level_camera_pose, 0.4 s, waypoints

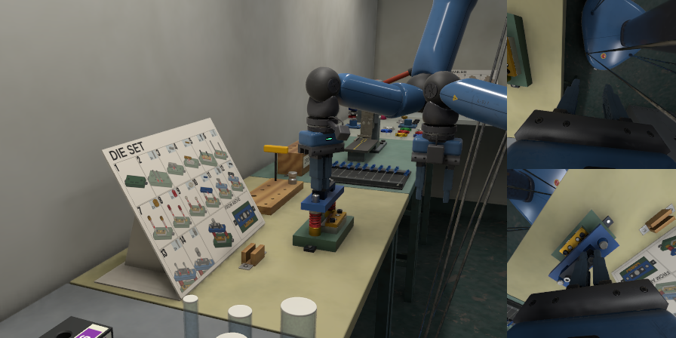R 151 313 1098, 0 100 0, -85 0 -53, 12. L 384 318 1032, 0 100 0, 92 0 -40, 44. Base. Camera 450, 0 25 97, 100 0 0
R538578525500600500415500447012 L596580508500600500592500460044 B500500500

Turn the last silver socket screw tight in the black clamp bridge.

R538578525500600500407500538000
